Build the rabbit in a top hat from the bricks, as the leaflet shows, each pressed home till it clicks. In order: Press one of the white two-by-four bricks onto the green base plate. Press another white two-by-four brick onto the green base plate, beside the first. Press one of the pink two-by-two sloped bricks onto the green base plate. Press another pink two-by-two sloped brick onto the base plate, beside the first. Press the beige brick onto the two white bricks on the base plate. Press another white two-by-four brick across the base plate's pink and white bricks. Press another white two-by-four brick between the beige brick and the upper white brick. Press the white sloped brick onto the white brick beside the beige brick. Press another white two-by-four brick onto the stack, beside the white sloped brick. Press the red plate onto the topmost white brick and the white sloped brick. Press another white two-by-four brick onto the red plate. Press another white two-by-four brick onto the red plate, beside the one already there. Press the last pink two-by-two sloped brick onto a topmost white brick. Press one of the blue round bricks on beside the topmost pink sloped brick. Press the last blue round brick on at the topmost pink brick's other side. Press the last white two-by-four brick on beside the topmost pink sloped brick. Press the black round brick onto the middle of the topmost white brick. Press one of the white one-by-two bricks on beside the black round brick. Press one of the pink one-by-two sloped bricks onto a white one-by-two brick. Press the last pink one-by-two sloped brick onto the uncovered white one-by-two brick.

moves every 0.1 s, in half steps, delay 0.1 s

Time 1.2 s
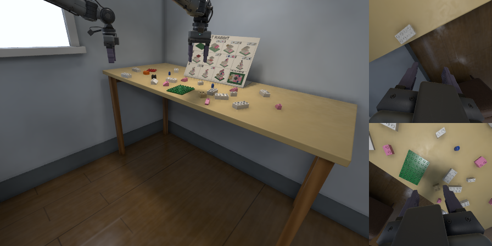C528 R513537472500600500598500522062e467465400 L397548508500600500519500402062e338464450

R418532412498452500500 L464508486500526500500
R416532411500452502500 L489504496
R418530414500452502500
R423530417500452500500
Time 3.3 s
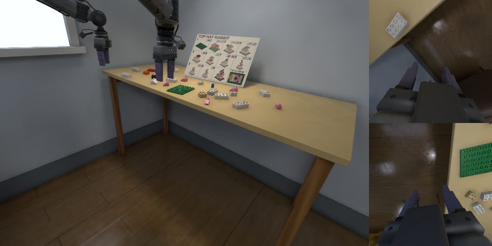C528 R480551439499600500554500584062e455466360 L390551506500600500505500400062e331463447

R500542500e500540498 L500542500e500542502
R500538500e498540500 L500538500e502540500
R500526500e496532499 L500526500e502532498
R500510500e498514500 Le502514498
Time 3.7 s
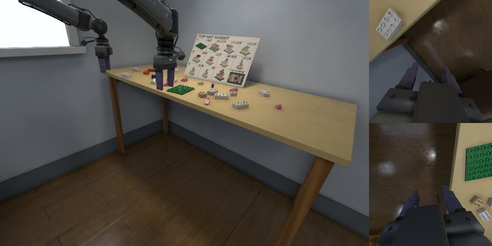C528 R480560439499600500554501584062e455475360 L390560506500600500505500400062e331471447

hold
hold
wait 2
B501500500
B508498500
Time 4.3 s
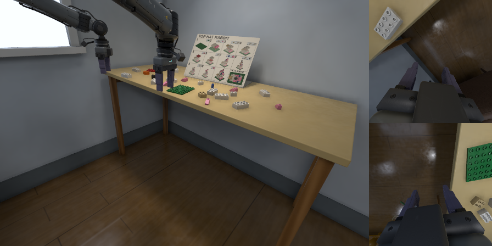C528 R480560439499600500554500584062e455477360 L390561506500600500505500400062e332473446

B519494500
R507500504500500498500 B531490500
B541487500
R504498503 B550485501
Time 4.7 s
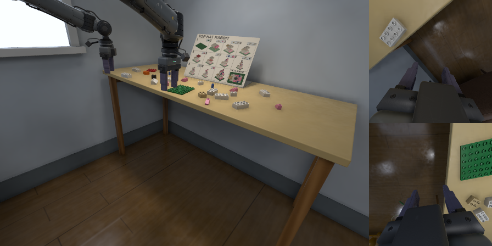C528 R486561443500600500554500584062e462477364 L396561510500600500505500400062e338473451

B555484501
B559483500
B559482500
B558482500
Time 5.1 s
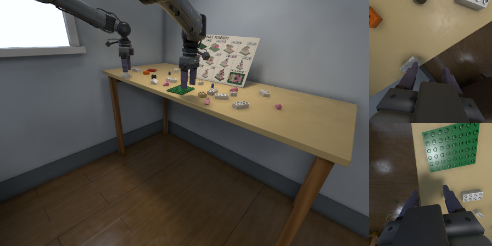C528 R508560456500600500554500584062e484477377 L418561523500600500505500400062e360473464

B554484500
B548486501
B539488501
B529491500
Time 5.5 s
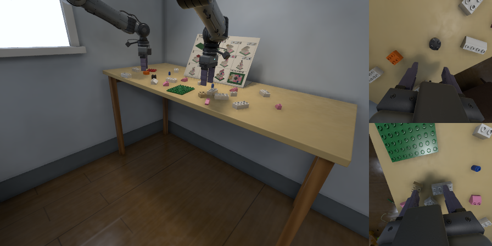C528 R530560470500600500554500584062e506477390 L440561537500600500505500400062e381473477

B518494500
B507498500
hold
hold
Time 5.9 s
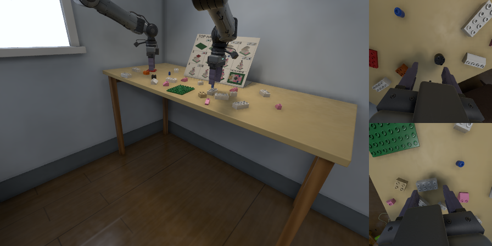C528 R539560475500600500554500584062e514477395 L449561542500600500505500400062e390473482

hold
hold
hold
hold
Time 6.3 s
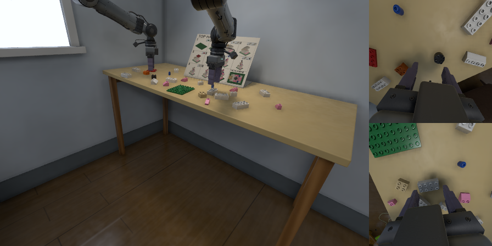C528 R538560475500600500554500584062e513477395 L448561541500600500505500400062e389473482

L512502519
L530504543
L549504571
L561506592
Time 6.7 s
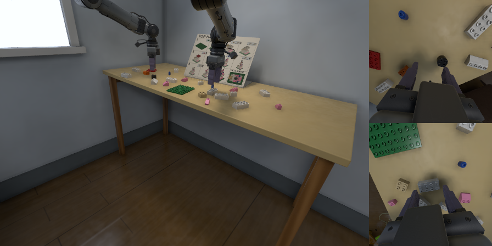C528 R538560474500600500554500584062e514477395 L451561546500600500505500400062e393475485

L567506602
L570506606
L570508606
L569508604
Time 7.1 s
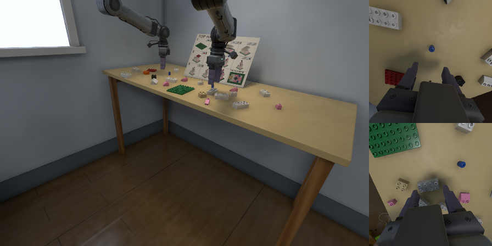C528 R538560475500600500554500584062e514477395 L466563567500600500505500400062e410479504

L565506599
L561504590
L545504570
L528504544
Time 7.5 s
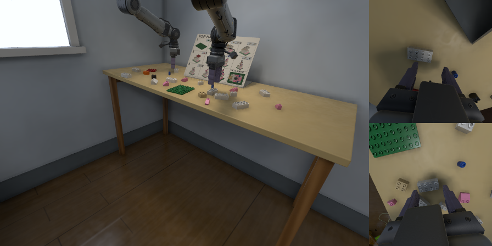C528 R538560475500600500554500584062e514477395 L481564589500600500505500400062e427475527

L512502519
hold
hold
hold
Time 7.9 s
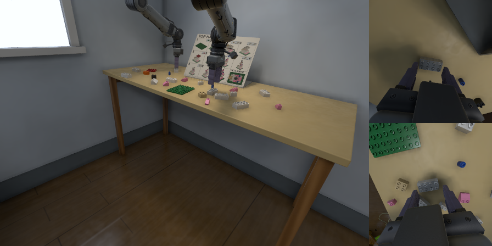C528 R538560475500600500554500584062e514477395 L485565595500600500505500400062e432471533

L500512498
L500522498
L498520500
L498514500500500500460
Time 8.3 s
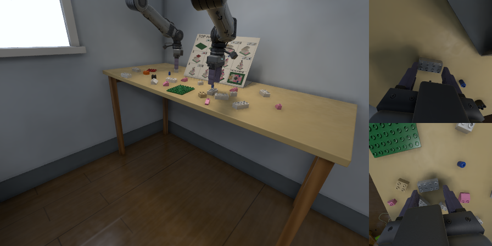C528 R538560475500600500554500584062e514477395 L485567595500600500505500400062e433471534

L500506500500500500460
L502500500500500500460
hold
hold
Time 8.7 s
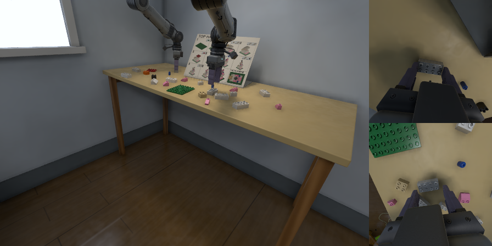C528 R538560475500600500554500584062e514477395 L485569595500600500505500400062e434470535

L500500500500500500460
L500498500500500500490
L500480498500500500490
L500460490500500500490
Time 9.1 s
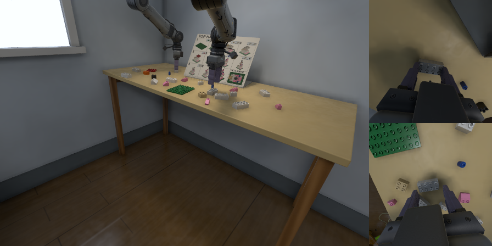C528 R538560475500600500554500584062e514477395 L485569595500600500505500400057e434470535

L504456460500506500500
L507466428500510500500
L511482398498514500500
L512494380498518500500
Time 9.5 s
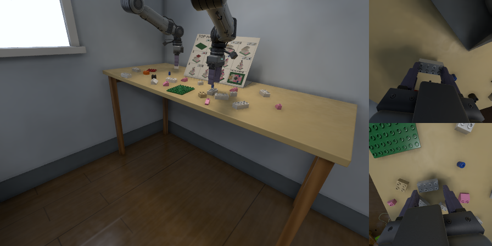C528 R538560475500600500554500584062e514477395 L485560587500600500501500400057e428475525

L516500373500520500500
L514502372500520500500
L514502374498518500500
L514500374498518500500
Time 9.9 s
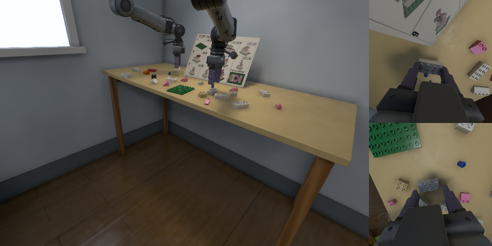C528 R538560475500600500554500584062e514477395 L488559559500600500487500401057e418479509

L514500374500518500500
L514502374500520500500
L515502377498520500500
L515500377498518500500
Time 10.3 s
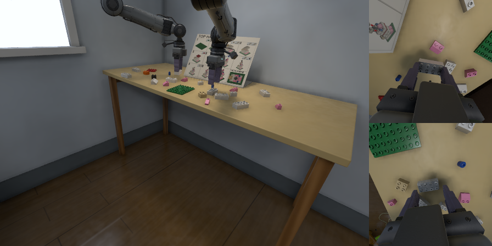C528 R538560475500600500554500584062e514477395 L491559531500600501472500404057e409479503

L513500376500518502500
L513500376500520500500
L514504382498520500500
L511512394498518500500
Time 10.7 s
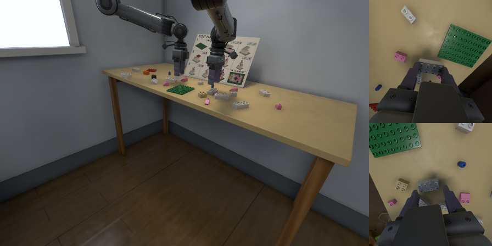C528 R538560475500600500554500584062e514477395 L494559503500600500459500409057e407479503

L511524429500514500500
L505532466500512500500
L502520488
hold
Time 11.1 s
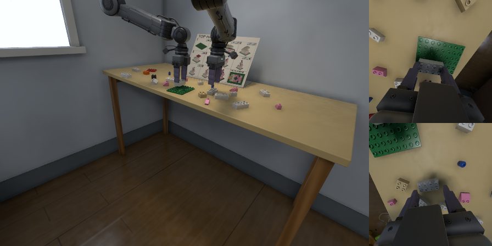C528 R538560475500600500554500584062e514477395 L495564487500600500448500414057e412480504

hold
hold
L500504500
L500510500
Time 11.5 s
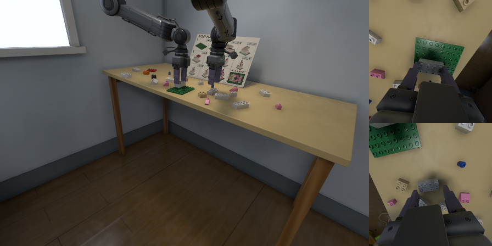C528 R538560475500600500554500584062e514477395 L495565486500600500448500415057e412480504

L500514500
L500518500
L500524500
L500530500
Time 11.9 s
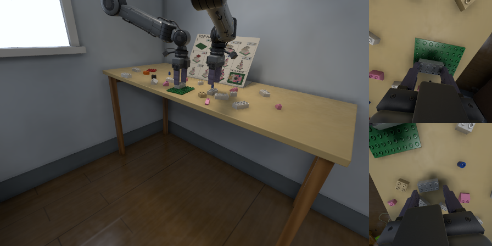C528 R538560475500600500554500584062e514476395 L495566486500600500448500415057e413479504

L498532502
hold
hold
hold
L498514500
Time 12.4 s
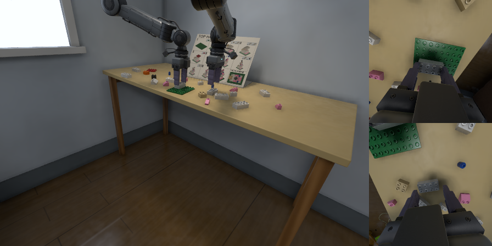C528 R538561475500600500554500584062e514476395 L495566486500600500448500415057e413480504

L500498500
L500494500
hold
L502500500
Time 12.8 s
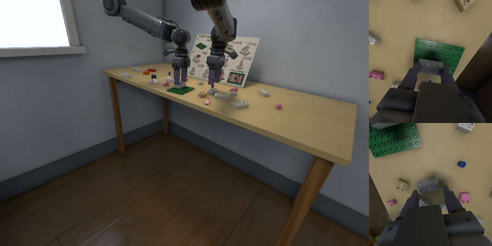C528 R538560475500600500554500584062e513477395 L495566486500600500448500415057e412480504

L502504500
L500504500
L498506502
L498510502
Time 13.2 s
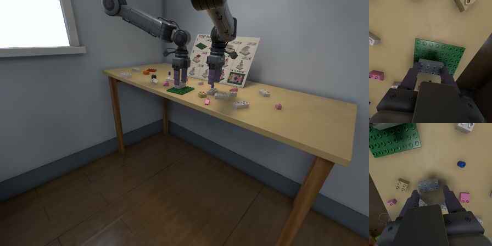C528 R538560475500600500554500584062e514477395 L495566486500600500448500415057e413480504

L498516502
L498524502
L498532502
hold
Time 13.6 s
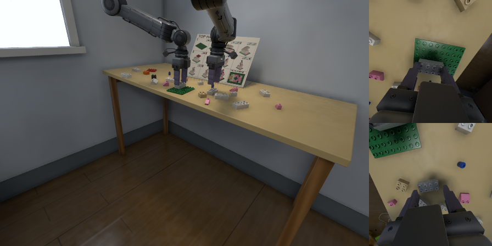C528 R538560475500600500554500584062e514476395 L495566486500600500448500415057e413479504

hold
hold
hold
L498512502
L498494502
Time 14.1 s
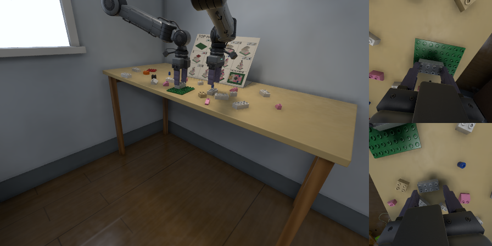C528 R538561475500600500554500584062e514477395 L495566486500600500448500415057e413480504

L498490502
hold
hold
hold
